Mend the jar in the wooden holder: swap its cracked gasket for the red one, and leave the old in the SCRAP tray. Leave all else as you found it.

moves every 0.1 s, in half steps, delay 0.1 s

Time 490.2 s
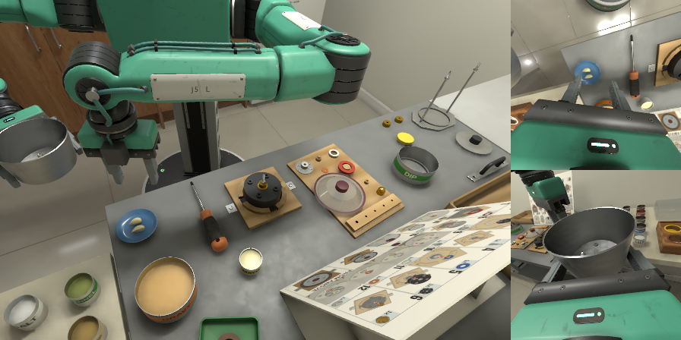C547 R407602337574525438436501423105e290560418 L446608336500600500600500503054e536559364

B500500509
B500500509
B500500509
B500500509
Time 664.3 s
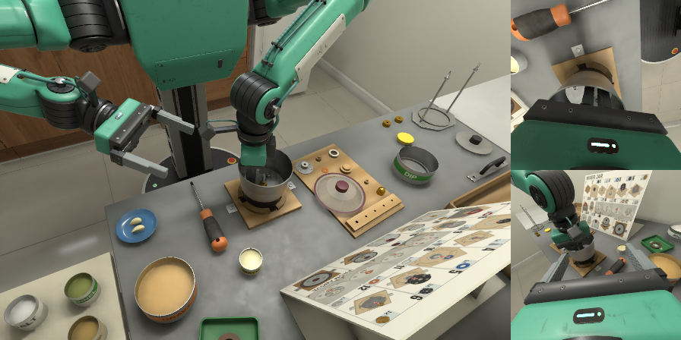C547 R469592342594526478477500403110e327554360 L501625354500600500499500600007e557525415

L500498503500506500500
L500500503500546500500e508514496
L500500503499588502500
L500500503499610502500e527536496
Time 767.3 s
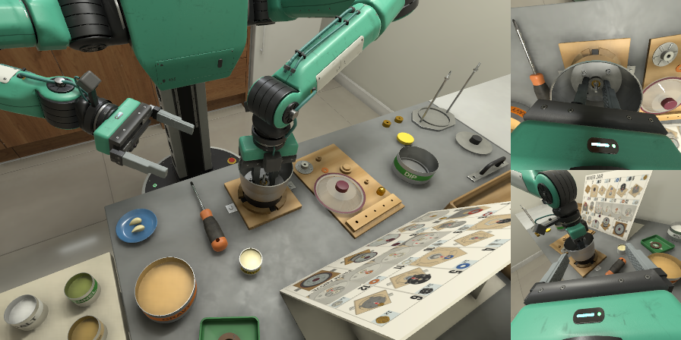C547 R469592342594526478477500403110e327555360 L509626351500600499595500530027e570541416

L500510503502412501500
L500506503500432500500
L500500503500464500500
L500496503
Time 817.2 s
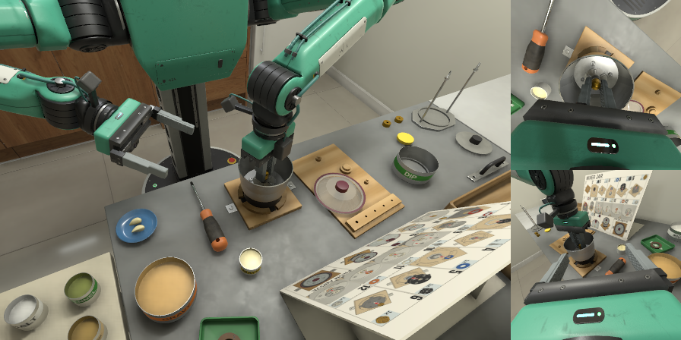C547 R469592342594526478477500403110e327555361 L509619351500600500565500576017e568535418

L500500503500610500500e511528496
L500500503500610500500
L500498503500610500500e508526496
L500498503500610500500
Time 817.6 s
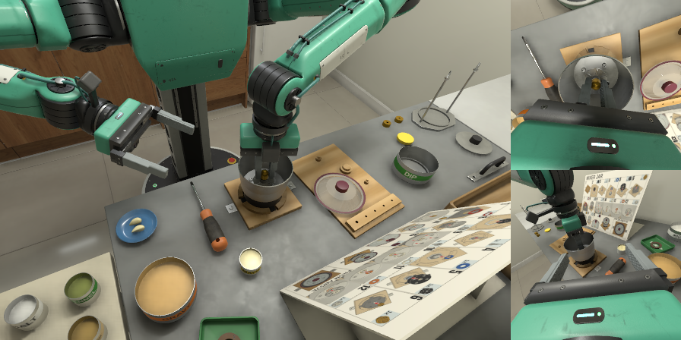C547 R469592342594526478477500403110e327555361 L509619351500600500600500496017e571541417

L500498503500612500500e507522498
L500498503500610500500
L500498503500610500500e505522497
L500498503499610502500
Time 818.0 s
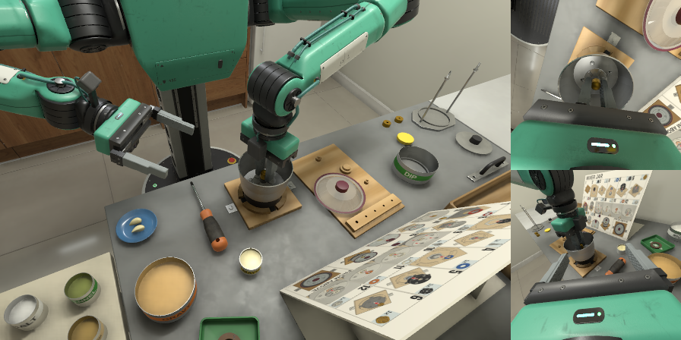C547 R469592342594526478477500403110e327555361 L508619351500600500566500425017e573545417

L500498503499610502500e505522497
L502498504500612500500
L502498504500612500500e501516496
L500498503500610500500
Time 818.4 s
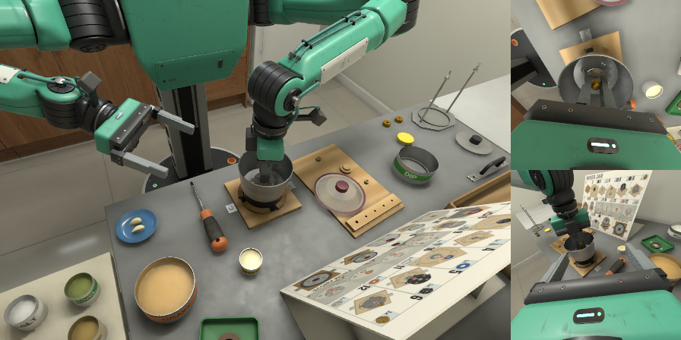C547 R469592342594526478477500403110e327555361 L509619351500600500491500400017e574550417

L500498503500610500500e501518496
L500498503500610500500
L500498503500610500500e503512500
L502498501500610500500
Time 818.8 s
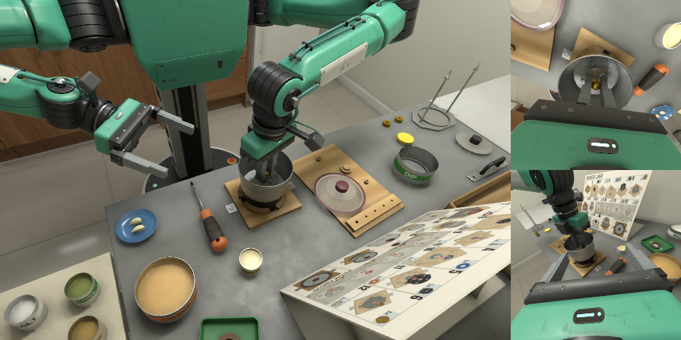C547 R469592342594526478477500403110e327555361 L508619351500600500422500437017e575553416

L500498503500610500500e503512500
L500498503499610502500
L500498503499586502500
L500498503500544500500
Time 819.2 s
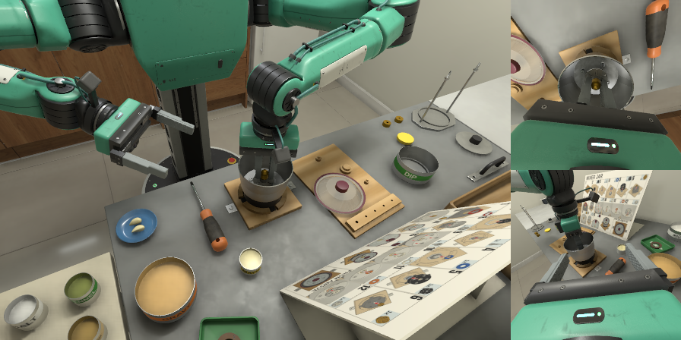C547 R469592342594526478477500403110e327555361 L509619351500600500401500512017e575556416

hold
L500498503500502500500
hold
hold
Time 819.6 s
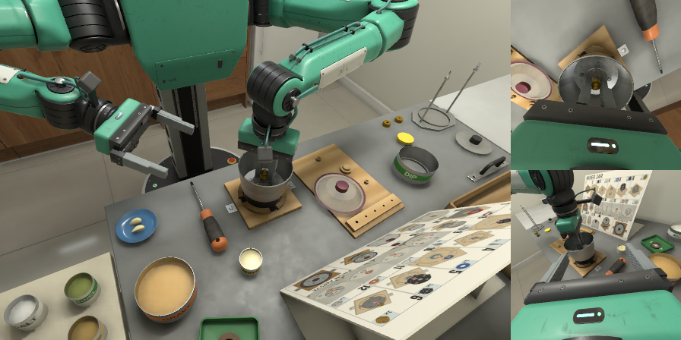C547 R469592342594526478477500403110e327555361 L508619351501600500405500532017e575557416

L500498503500500500510
L500498503500500500509
hold
hold
L503498503499476502500e498496499
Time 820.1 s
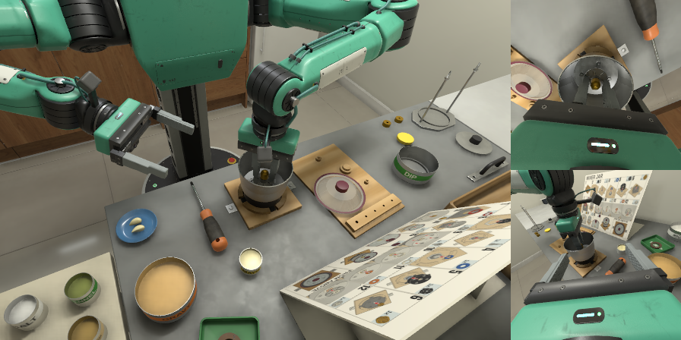C547 R469592342594526478477500403110e327555361 L508619351501600500405500532026e575557416

L503498503500432500500
L500498503500400500500e496486499
L500500503500392500500
L500498503500390500500e494488498
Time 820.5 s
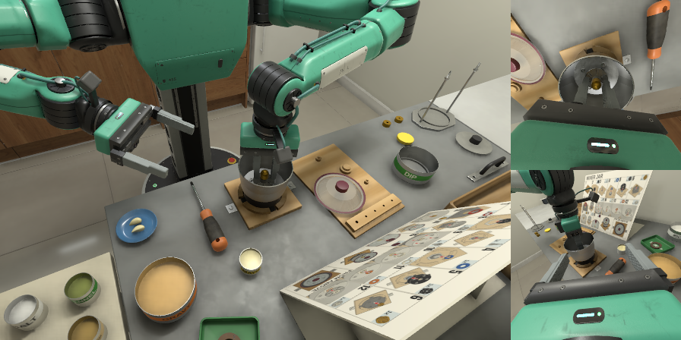C547 R469592342594526478477500403110e327555360 L509619351500600500400500501026e575555416

L500498503500390500500
L500498503500390500500e496482502
L500498503500390500500
L500496503498388499500
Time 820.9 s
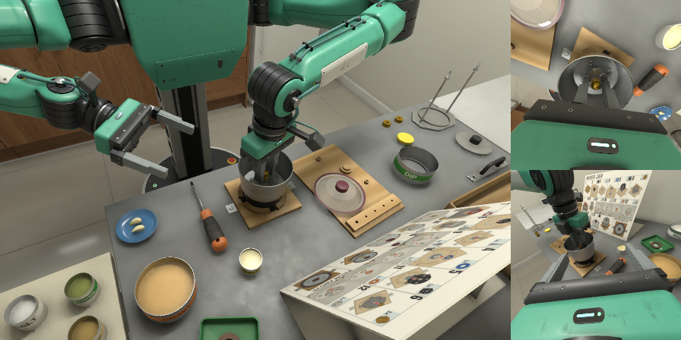C547 R469592342594526478477500403110e327555361 L509619351500600501430500429026e575552417

L500498503500390500500e496488499
L502498501500390500500
L502498501500390500500e493482499
L500500503500390500500
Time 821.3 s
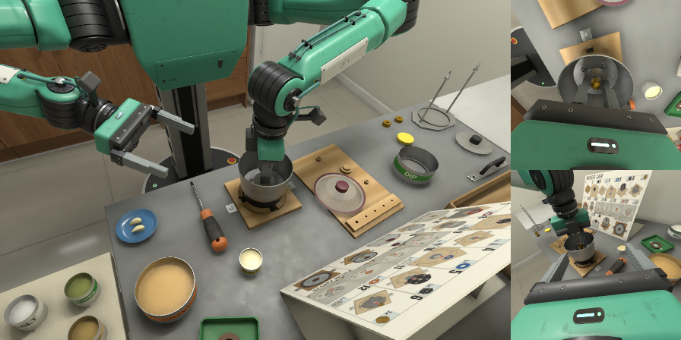C547 R469592342594526478477500403110e327555360 L509619351500600500503500400026e574549417

L500498503500390500500e492478501
L500498503500390500500
L500498503500388500500
L500498503500388500500e492480501
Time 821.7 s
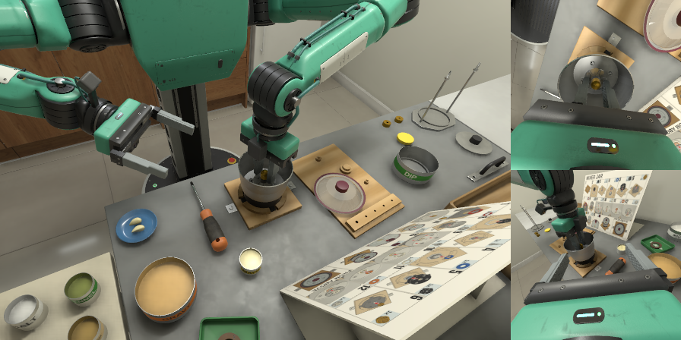C547 R469592342594526478477500403110e327555361 L509619351500600500575500433026e572544417

L500498503500390500500
L500498503500392500500e489476501
L500498503499390502500
L503498503500390500500e486472501
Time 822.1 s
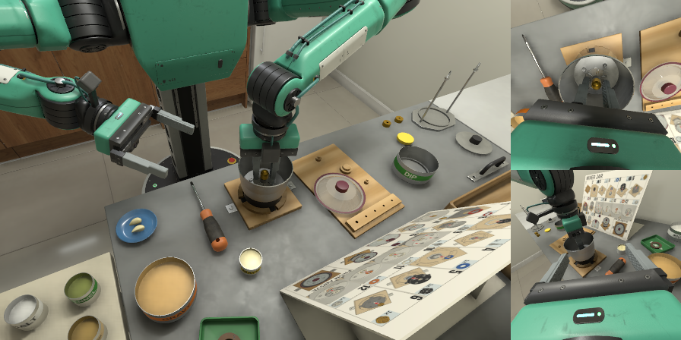C547 R469592342594526478477500403110e327555361 L508619351500600500598500518026e570539417

L502498504500390500500
L500498503500390500500
L500498503500390500500e483476499
L502498501500390500500
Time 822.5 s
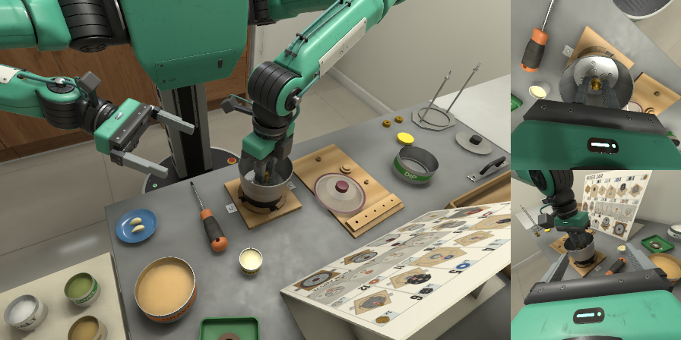C547 R469592342594526478477500403110e327555361 L509619351500600500555500584026e568534418

L499498502500390500500e477470499
L500498503499390502500
L500498503498390499500e473466501
L502498504500414500500
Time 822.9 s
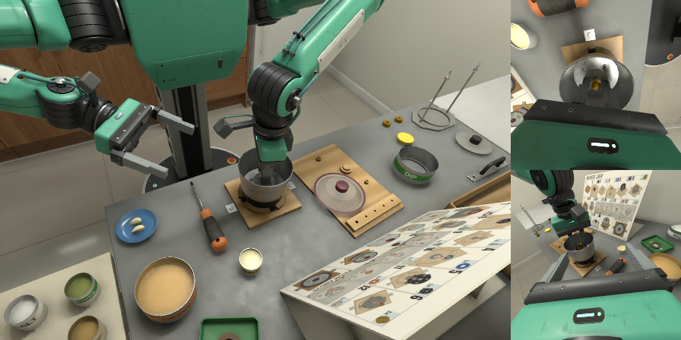C547 R469592342594526478477500403110e327555361 L508619351500600500477500597026e563527418

L500498503500456500500
hold
hold
L500498503500502500474
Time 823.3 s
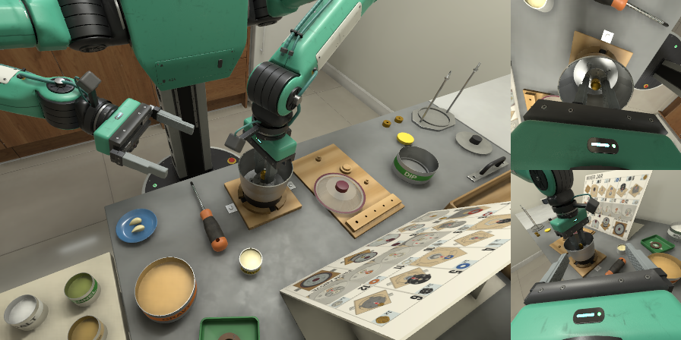C547 R469592342594526478477500403110e327555360 L509619351500600500441500581026e560524418

L500498503
hold
hold
L500498503500506500500
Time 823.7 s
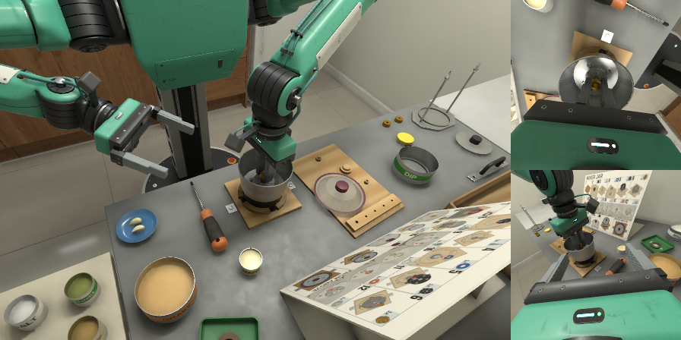C547 R469592342594526478477500403110e327555360 L509619351500600500442500581017e560524418

L500498503500544500500
L500498503499586502500e519528495
L502500501499606502500
L502500501499610502500
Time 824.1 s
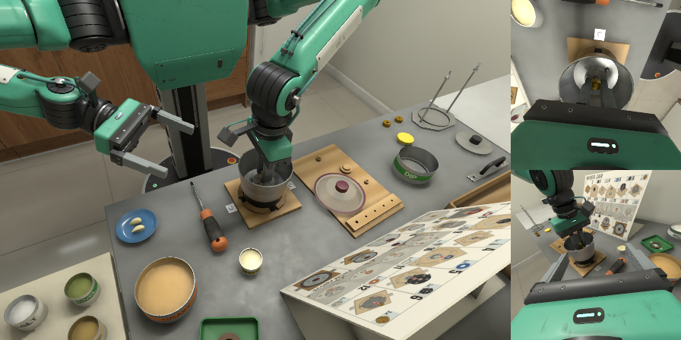C547 R469592342594526478477500403110e327555360 L509619351500600500470500595017e563526418

L502500501500610500500e519536495
L502500501498610499500
L502500501498610499500e515530497
L502500501499610502500
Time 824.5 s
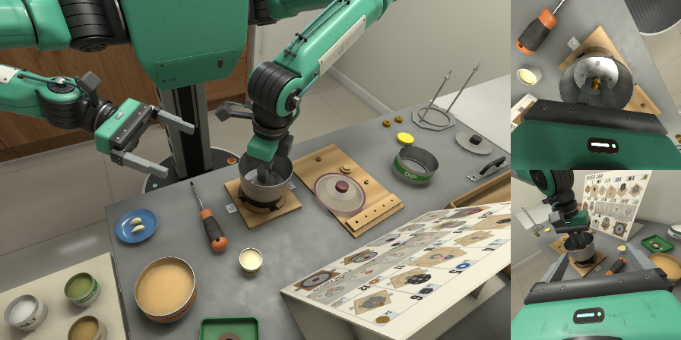C547 R469592342594526478477500403110e327555361 L509619351500600500548500588017e567533418

L500500503499610502500e514530496
L500500503500610500500
L500500503500610500500e508526496
L500500503500610500500
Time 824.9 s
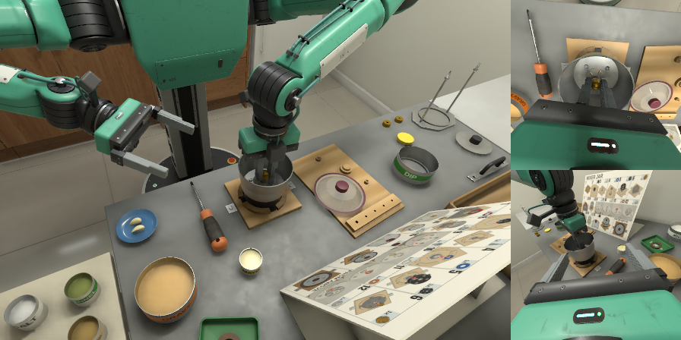C547 R469592342594526478477500403110e327555360 L509619351500600500597500526017e570539417

L500500503499610502500e510526498
L500500503499612502500
L500500503500610500500e505526494
L500500503500610500500
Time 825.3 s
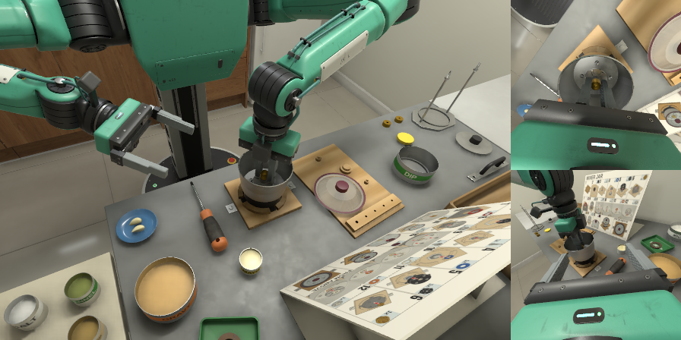C547 R469592342594526478477500403110e327555361 L509619351500600500590500457017e573544417

L500500503500610500500e502522494
L500500503500612500500
L500500503500610500500e503518497
L500500503499610502500
